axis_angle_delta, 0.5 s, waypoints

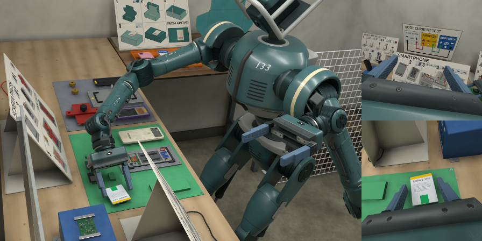R 593 18 28, 7 76 -65, 100 -9 0, 70. L 432 384 356, 99 -3 -11, -4 -99 -13, 110. Base. Camera 1058 868 862, -53 -67 -51, -82 57 10

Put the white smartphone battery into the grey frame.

right position: 0.0 0.0 -0.1; rotation: -0.81 0.57 -0.13 0.6; gripper: 5.0
left position: 0.0 0.0 0.0
base: 0.0 0.0 0.0
